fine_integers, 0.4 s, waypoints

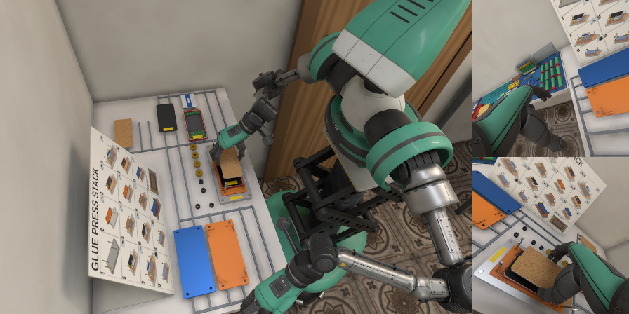R 446 -72 77, 1 0 -100, 100 0 1, 59, tips 15 9 125, 24 83 125, 6 83 125, -10 43 56, -22 42 51. L 476 395 120, 0 -1 -100, -95 -30 0, 93, tips 16 7 124, 23 -101 125, 6 -101 125, -10 -40 66, -22 -39 60. Base. Camera 647 577 948, -20 -59 -78, -97 25 6
44621,-7197,7746,22195,22190,153,5923,1528,886,12458,2364,8320,12526,649,8297,12519,-992,4303,5592,-2186,4157,5100,47587,39522,12011,25317,-18507,30,9310,1560,697,12396,2348,-10085,12510,645,-10142,12518,-1016,-4008,6586,-2170,-3865,5972,0,0,0

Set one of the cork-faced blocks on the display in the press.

44603,-7210,5476,22200,22232,140,4445,1607,2368,12360,2358,7496,12543,629,7575,12416,-1022,4243,5607,-2134,4120,5101,47594,39480,12023,25317,-18509,29,9312,1558,769,12398,2344,-10090,12508,639,-10165,12515,-1026,-4035,6535,-2143,-3862,5975,1,13,0
